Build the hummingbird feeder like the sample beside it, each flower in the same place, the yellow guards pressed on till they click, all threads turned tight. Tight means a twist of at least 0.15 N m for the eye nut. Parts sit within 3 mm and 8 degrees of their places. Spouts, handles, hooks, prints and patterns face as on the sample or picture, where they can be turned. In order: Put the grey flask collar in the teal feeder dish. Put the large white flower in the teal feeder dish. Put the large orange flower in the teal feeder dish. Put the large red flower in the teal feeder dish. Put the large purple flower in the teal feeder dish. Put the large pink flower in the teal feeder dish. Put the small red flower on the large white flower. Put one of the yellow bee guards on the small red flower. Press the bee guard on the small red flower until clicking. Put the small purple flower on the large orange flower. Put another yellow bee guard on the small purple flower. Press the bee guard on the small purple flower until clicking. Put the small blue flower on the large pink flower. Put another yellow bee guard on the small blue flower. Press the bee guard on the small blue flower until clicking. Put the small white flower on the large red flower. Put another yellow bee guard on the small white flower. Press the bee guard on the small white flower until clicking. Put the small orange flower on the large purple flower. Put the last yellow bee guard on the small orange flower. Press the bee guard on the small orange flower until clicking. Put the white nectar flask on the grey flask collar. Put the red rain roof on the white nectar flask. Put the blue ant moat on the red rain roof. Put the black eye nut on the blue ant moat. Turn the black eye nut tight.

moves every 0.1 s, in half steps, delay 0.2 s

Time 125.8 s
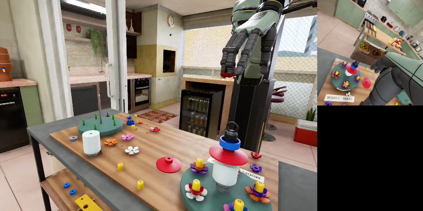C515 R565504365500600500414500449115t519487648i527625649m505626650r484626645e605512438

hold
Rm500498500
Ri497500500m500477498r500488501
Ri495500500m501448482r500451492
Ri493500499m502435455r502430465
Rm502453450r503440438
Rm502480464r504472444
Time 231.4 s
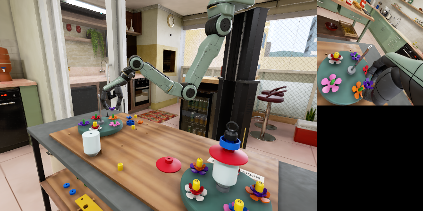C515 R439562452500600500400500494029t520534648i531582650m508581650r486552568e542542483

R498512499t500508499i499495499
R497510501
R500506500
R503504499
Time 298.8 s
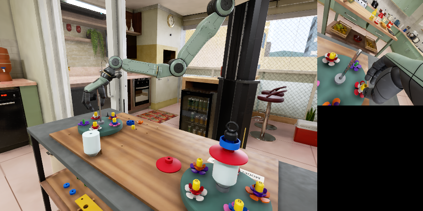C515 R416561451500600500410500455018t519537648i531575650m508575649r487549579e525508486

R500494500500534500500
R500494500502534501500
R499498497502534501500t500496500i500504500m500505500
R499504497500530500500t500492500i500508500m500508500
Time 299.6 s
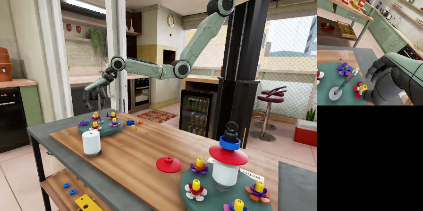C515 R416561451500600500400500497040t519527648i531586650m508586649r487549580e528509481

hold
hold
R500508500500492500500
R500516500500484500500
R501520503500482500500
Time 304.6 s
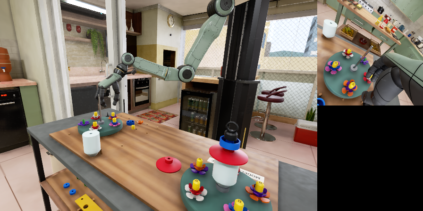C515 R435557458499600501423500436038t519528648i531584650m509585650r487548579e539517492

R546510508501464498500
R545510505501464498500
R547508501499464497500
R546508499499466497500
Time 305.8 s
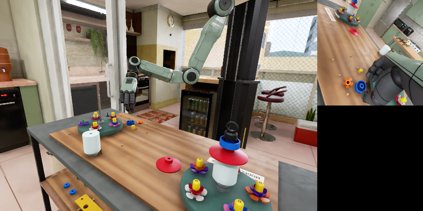C515 R465562458499600500495500400038t519528648i531584650m509585650r487548579e547520495

R534528490499464497500
R525534495499468497500
R513534497501474498500
R503530499500480500500
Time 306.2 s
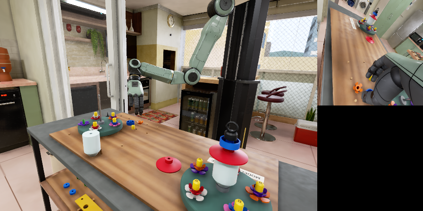C515 R474567456500600500522500402038t519528648i531584650m509585650r487548579e546520494

hold
R500504500
hold
hold
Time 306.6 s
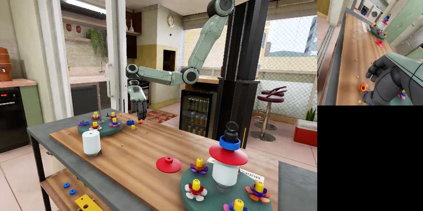C515 R474572455500600500534500406038t519528648i531584650m509585650r487548579e544519493

R500512500500498500500
R500524500500494500500
R500530500
R500528500t500501500m500499500
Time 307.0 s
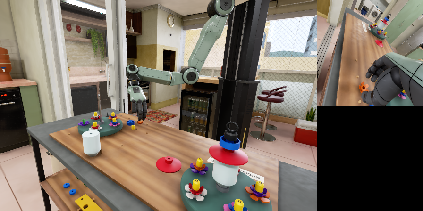C515 R475574455500600500535500406038t519528648i531584650m509585650r487548579e544519493

R500518500t500504500i500496500m500495500
R500508500
Rt500504500m500495500
Rt500498500i500496500m499500500
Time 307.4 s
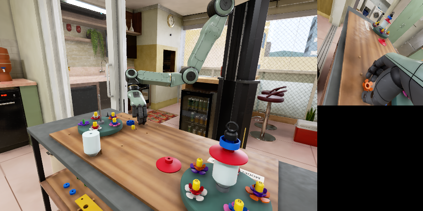C515 R475579455500600500536500407033t519530648i531582650m509582650r487548579e544519493

Rm500501500
Rt500501500i499501500m500499500
Rt501506499i499500500m500497499r500500499
Rt501507499m500496499r500500496
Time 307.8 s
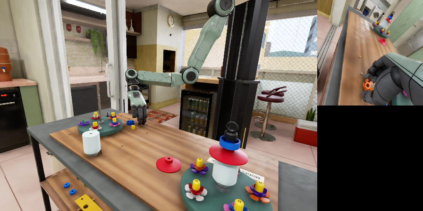C515 R475579455500600500536500407032t519529648i531579650m508581650r487548579e544519493

R500496500
R500476500500506500500i500497499r500500496
R498454499500512500500t500506499m500496499r500500497
R495442493500522500500r500500497
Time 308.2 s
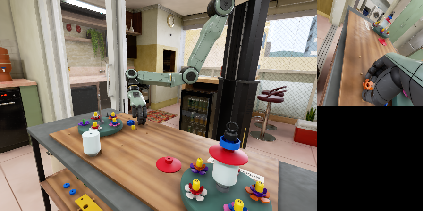C515 R475577455500600500534500406030t520531648i531580650m508580650r487548575e544519493

R490442484500530500500t500507499r500501497
R479450471500534500500t500508499i499497500m500495499r500501497
R469462460500536500500t500509498i499496499r500501497
R464474452500536500500t500509498r500501497
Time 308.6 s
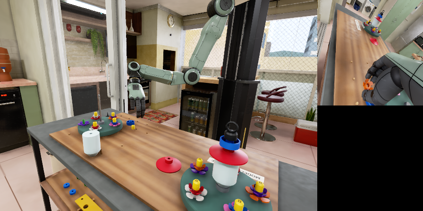C515 R473566453500600500517500401030t520531648i531580650m508580650r487549572e547520493

R461482449500536500500t500510498i500495499m499494498
R462484447500536500500r500501498
R462488447499536502500
R462490447499536502500
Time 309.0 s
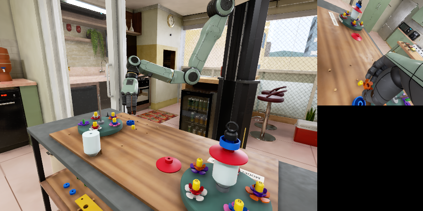C515 R464560441501600501486501401029t519532648i531580650m508579650r487550568e545519489

R460492446499536502500
R459492448499536502500
R459494448499534502500
R457494449499536502500
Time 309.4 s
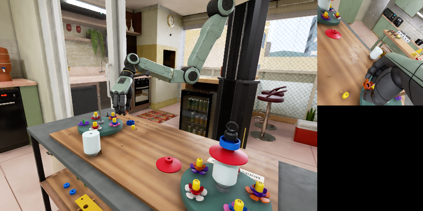C515 R456558430501600501462501407029t519532649i531579650m508579650r487551568e542517485

R456492450499536502500
R453492456501536503500
R448492460501536503500
R442492468499536502500
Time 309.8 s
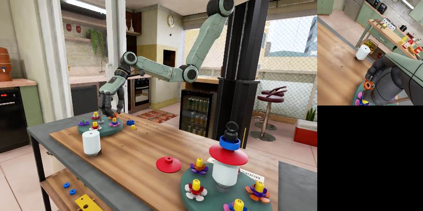C515 R446556419501600500438501421029t519532649i531579650m508579650r487551568e537514478

R438492482499536502500
R437492500501536503500
R438494516501536503500
R440496530501536503500
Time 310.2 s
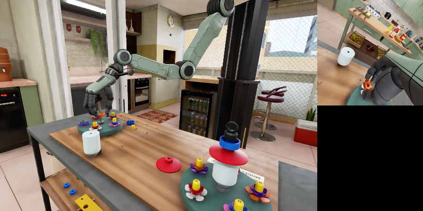C515 R433554413501600500419501441029t519532649i531579650m508579650r487551568e530508472

R444496539502536501500
R446498544502536501500
R448500545502536501500
R451506543502534501500
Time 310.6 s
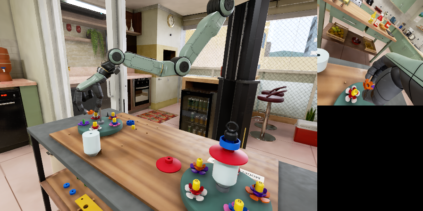C515 R420553420501600500406501466029t519532649i531579650m508579650r487551568e524504471

R455512540501532503500
R470522527501526503500
R489528512500518500500
R498520504500510500500
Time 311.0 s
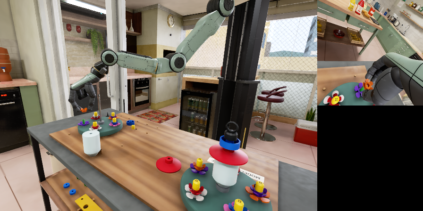C515 R410555429500600500400500490029t519532649i531579650m508579650r487551568e518499470

R499510502
hold
hold
hold
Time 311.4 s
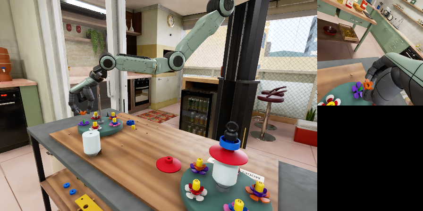C515 R409559429500600500400500497029t519532649i531579650m508579650r487551568e518499470

R501520498502502501500
R501538494
R500532496
R498514499
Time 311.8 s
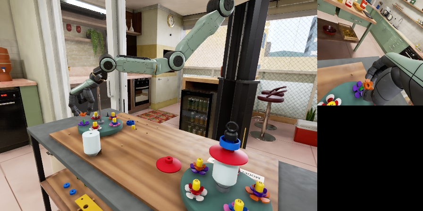C515 R409564429500600501400500498029t519532649i531579650m508579650r487551568e518498469

R500506500
R503504499
R503510499
R500516500
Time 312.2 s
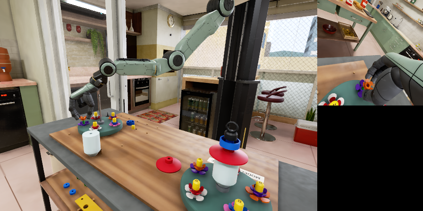C515 R409566429500600501400500498029t519532649i531579650m508579650r487551568e518498469

R499518502
R499516502t499510498r500501500
R500510500
hold
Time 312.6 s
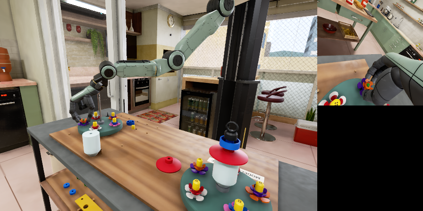C515 R409569429500600501400500498029t519532649i531579650m508579650r487551568e517498469

hold
Rt500507498i499497499m500496498
Rt500503500i500499500m500498500
Rt500499500i500501500m500501500
hold
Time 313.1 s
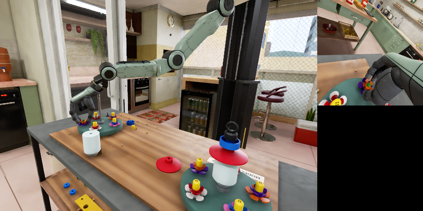C515 R409569429500600501400500498029t518531648i531579650m508579650r487552568e517498469

Rt500499500i500501500m500501500
Ri500501500m500501500
Rt500497500i500503500m500503500
Ri500503500m500503500
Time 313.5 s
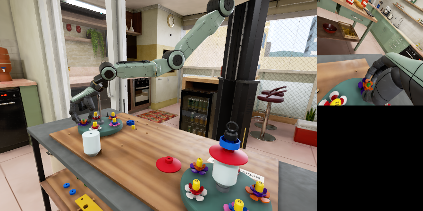C515 R409569429500600501400500498033t518529649i531581650m508581650r487552568e517498469

Ri500503500m500503500r500499502
Rt501500500r500498506
Rr500499506
Rr500499507
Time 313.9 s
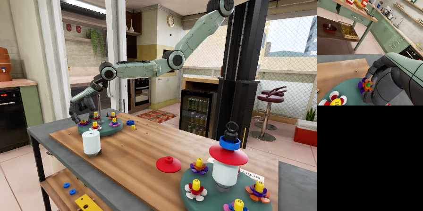C515 R409569429500600501400500498038t518527649i531584650m508584650r487551569e517498469

R500494500r500499506
R500476500r500498505
R500456500500496500500r500499503
R509436496500484500500
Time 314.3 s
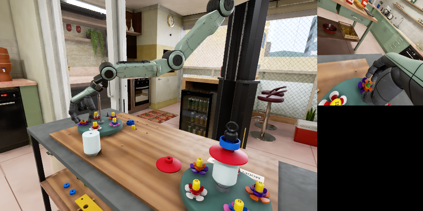C515 R409567429500600501400500498038t519528649i531584650m508585650r487549578e518498469

R523430489499472497500t501502500i500498500m500497499
R547450479499468497500t501505500i500495500m500494499
R568474467500466500500t500505500
R583498461500466500500t500502500i499499500m500499500
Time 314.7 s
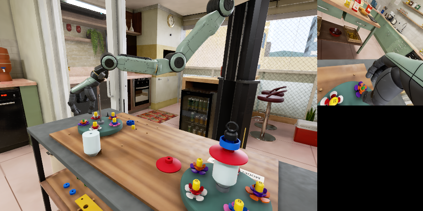C515 R413555427500600500401500483036t519529649i531584650m508583650r487548579e522503471

R586510463501466498500t500506499i499497500m500498500r500500498
R587518475499466497500t500499500i500499500m500501500r500500501
R589520489499464497500t500503499i500497499m500498499r500500499
R588522507499464497500t500499500i501500500m500499500r500500501
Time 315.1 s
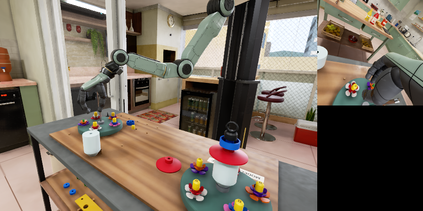C515 R431554419499600501409500459026t520534648i530579650m508579650r487548578e534512474

R587520524499466497500
R580520541499466497500i500501501
R574520553501466498500
R568522557501466498500
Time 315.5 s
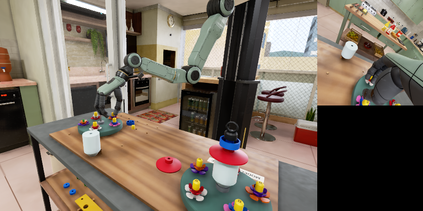C515 R450558422499600500423500436026t520534648i531579650m508578649r487548579e548519482

R563526557499466497500
R550534548499470497500
R535542533501476498500
R518542518501482498500
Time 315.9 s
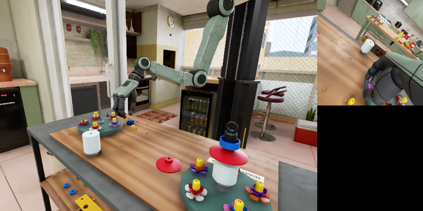C515 R464563434499600500442499419026t520534648i531579650m508578649r487548579e559523490

R506536505501490498500
R502522501501496498500
hold
hold
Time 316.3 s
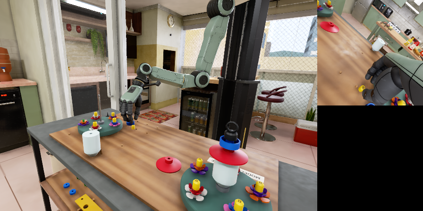C515 R468572438500600500452500412026t520534648i531579650m508578649r487548579e560524491

R499500502500486500500
R499502502500472500500
R497504501500470500500
R500504500500470500500
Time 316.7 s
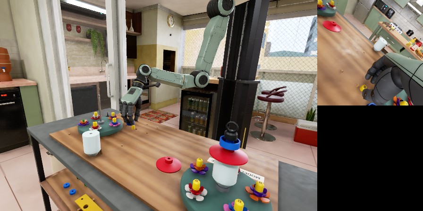C515 R468572438500600500458500409026t520534648i531579650m508578649r487548579e557523491

R500502500500468500500
R502502501499468497500
R499502502499470497500
R499504502500472500500
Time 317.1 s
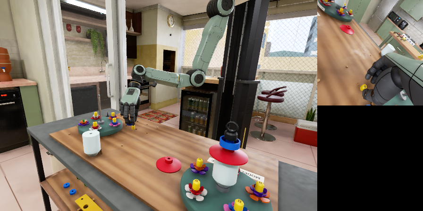C515 R468572438500600500484500401026t520534648i531579650m508578649r487548579e550521490

R498504499500482500500
R500508500i500496499m500499500
R500520500t500504500i500493499m500496500
R502530501
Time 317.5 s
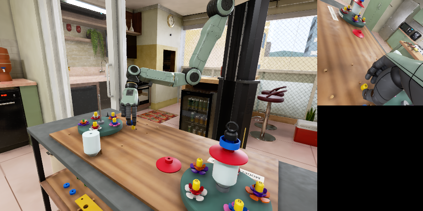C515 R467573438500600500498500400026t520534648i531579650m508578649r487548579e546519489

R502524501i500496500m500496500
R500510500t500503500i500496500m500496500
Rt500503500i500496500m500496500
R500500500i500498500m500496500
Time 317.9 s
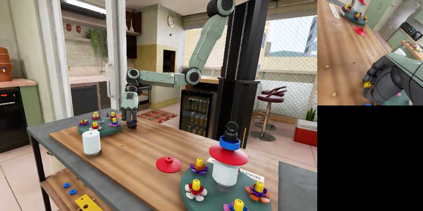C515 R468578438500600500498500400017t520537648i531572650m508574650r487548579e546520489

Rt500503500i500501500m500496500
Rt500503500m500496500
Rt499503500m500496500
Rt500501500i500498500m500500499
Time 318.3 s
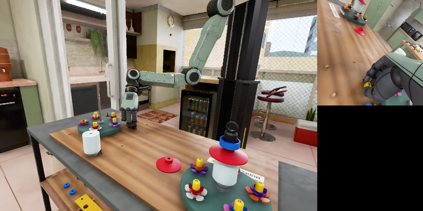C515 R468579438500600500498500400011t520541648i531571650m508569650r487548579e546520489

R500496500t500503499i499497499m500499499r500500498
R501478498500502500500r500500496
R498456499500504500500t500504499i499496499m500497499
R488436494500512500500r500500496
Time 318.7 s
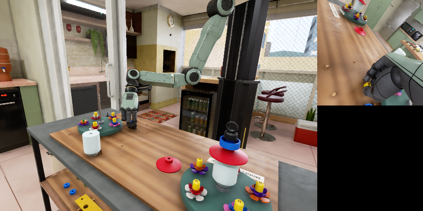C515 R468578438500600500498500400009t520542648i531570650m508569650r487548578e547520489

R476426486500518500500
R455434470500522500500t500505498m500497499r500501497
R434450457500524500500t500505499r500501497
R423462449500524500500
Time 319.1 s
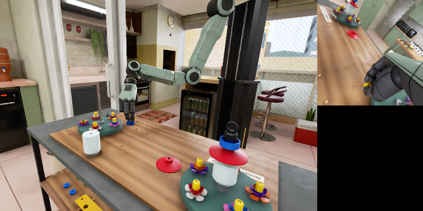C515 R464563436500600500487500401008t520542648i530569650m508568649r487549574e543518487

R419470447500524500500r500501498
R417474451500524500500t500506498
R415476455499524502500i500497499m500497499r500501498
R412476462499524502500t500507498r500501498
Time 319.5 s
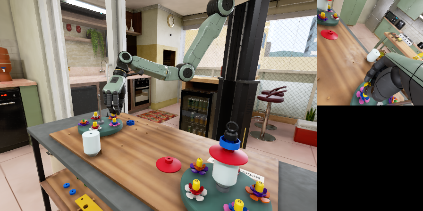C515 R447555425501600500469501405008t520542649i530569650m508568650r487550571e530510480

R408476473501524503500t500506498r500501498
R409478498501524503500m500496498
R411480524499524502500
R421490549498522504500
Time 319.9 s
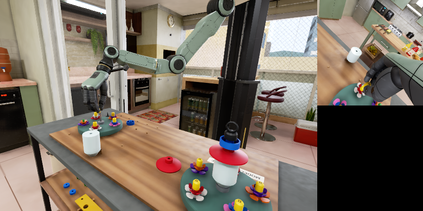C515 R427550418501600501452501412007t520543648i531569650m508568650r487551568e516498475

R433504560498522504500
R458528546499520502500
R477546527501516503500
R493550510502512501500
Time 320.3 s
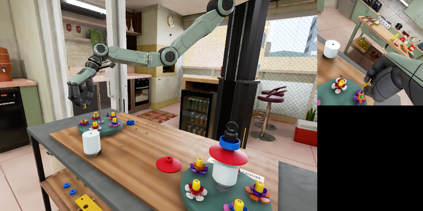C515 R411549428501600500438500422007t520542648i531569650m508568649r487551568e508492478

R499538502502508501500
R500522500
R501510503t500504499i500499500m500497499
Rr500500501
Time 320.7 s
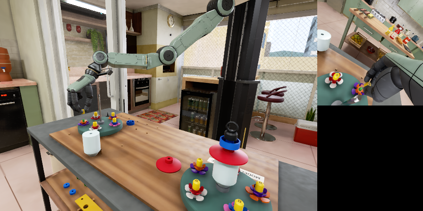C515 R409559429501600500432501427007t520542648i531569650m508568649r487551568e508492478

R500500500
Ri499498499r500499502
hold
R500502500
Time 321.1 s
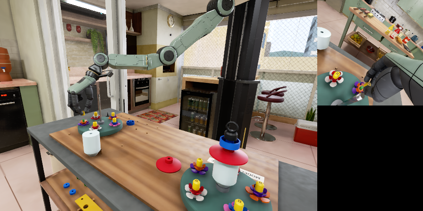C515 R409559430500600500432500427008t520542648i531569650m508568650r487551569e508492478

R501512498500494500500
R503520495500488500500
R502520496
R498516499
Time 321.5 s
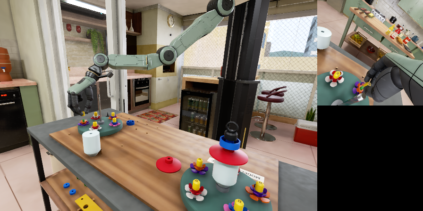C515 R409561429500600501436501424008t520542648i530569650m508568650r487550570e507490477

R500516500
R502516501
R500512500
R500508500
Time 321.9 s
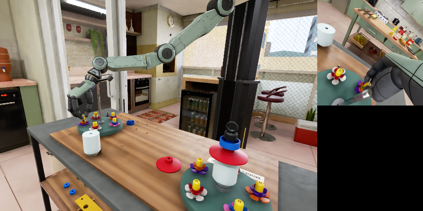C515 R409565429500600501436501423008t520542648i530569650m508568650r487550570e506489477

hold
hold
hold
R500500500t500502500i500499500m500499500
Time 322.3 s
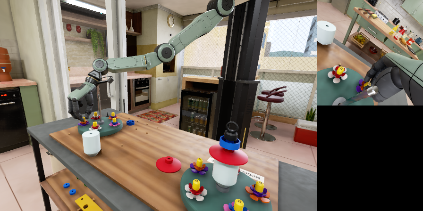C515 R409566429500600500436501423008t520542648i530569650m508568650r487550570e505489477

Rt500501500i500500501m500499500
Rt500499500i500501500m500501500
hold
Rt500499499i500502499m500502499
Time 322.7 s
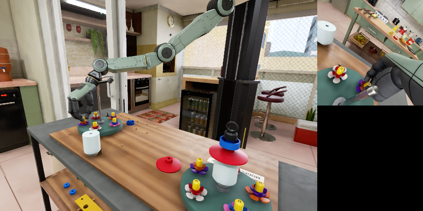C515 R409566429500600500436500423009t520541649i531570650m508568650r487550570e505488477

Rt500499500i500502500m500502500
Rt500496500i500504500m500504500
Rt500497500
Rt500498500m500504500r500499504
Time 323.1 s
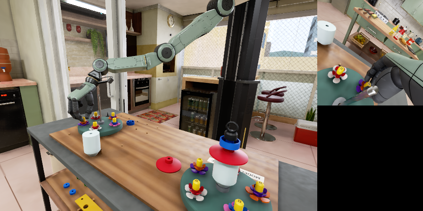C515 R409566429500600500436500423013t520539648i531572650m508571650r487550570e505488477

Ri500501500r500499506
Ri500501500r500499507
R500496500r500499505
R501486503r500499503
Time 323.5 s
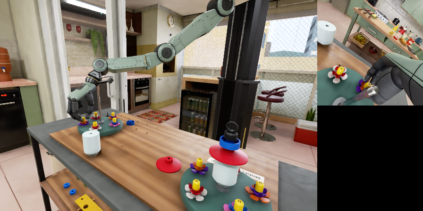C515 R409566429500600500436500423019t520537648i531574650m508575650r487549576e505488477

R504474506
R503472515r500500501
R503482529
R503498529
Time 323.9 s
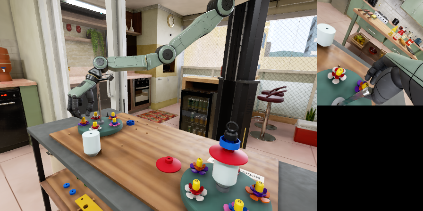C515 R410562430500600500436500423019t520537648i531575650m508575650r487548579e507491478

R502514514
R499530502
R498548499
R504558502
